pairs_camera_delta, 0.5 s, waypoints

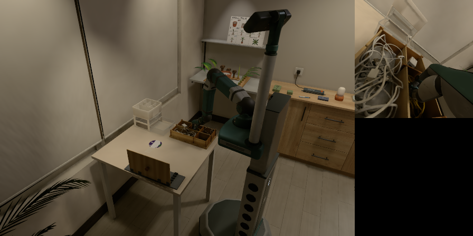R 147 107 2020, -2 80 60, -50 -53 69, 0, tips 15 44 124, 24 48 125, 6 50 125. Base. Camera 1151, 0 -86 -51

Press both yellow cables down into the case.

position x=+2 y=-53 z=-28 rotation rx=+0.0 ry=+0.4 rz=+0.3 thumb thumb_x=+1 thumb_y=+9 thumb_z=-3 index index_x=-2 index_y=-5 index_z=-1 middle middle_x=+0 middle_y=-4 middle_z=-2 | base forward=+0 left=+0 turn_left=+0.0
